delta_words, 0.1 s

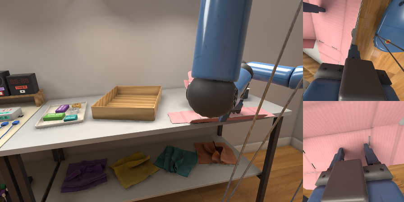R 388 364 846, -2 99 14, 99 0 13, 63. L 295 338 691, -5 93 35, 14 36 -92, 0. Base. Camera 1121, -1 34 94, 100 3 0

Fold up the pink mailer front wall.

R right 3 down 11 near 3 tipaway 0 open 1 L left 3 up 2 away 5 cw 1 open 1 B500500500
